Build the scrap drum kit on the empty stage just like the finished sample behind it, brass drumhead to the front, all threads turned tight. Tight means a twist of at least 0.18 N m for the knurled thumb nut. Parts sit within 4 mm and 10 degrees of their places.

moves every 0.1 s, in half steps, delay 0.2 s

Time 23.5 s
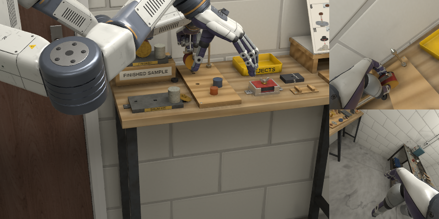C527 R530600500500600500600500492096t515488623i521606624m504606625r487607622l472604602e464575432 L521662679500600499522499403028t515475624i523432625m506432625r490459557l479459552e451621618

L439498404r500499499
L437498402
L437498402501500502500
L437496402e452546434
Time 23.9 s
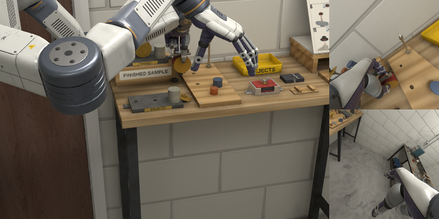C527 R529600500500600500600500492096t515488623i521606624m504606625r487607622l472604602e464575432 L510658662501600499522499403028t515475624i523432625m506432625r490458557l478458551e440633612

L437496402e454540430
L439498404e455534434
L441498407e457528423
L451504425e464522423
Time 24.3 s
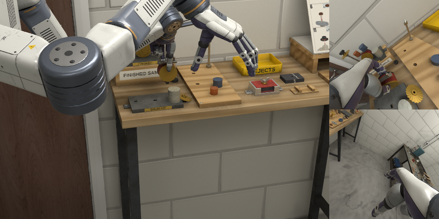C527 R529600500500600500600500492096t515488623i521606624m504606625r487607622l472604602e464575432 L497657641501600500522500402028t515475624i523432625m506432625r490458556l478458551e429642600

L466514448
L483524473
L495530489
L499524498
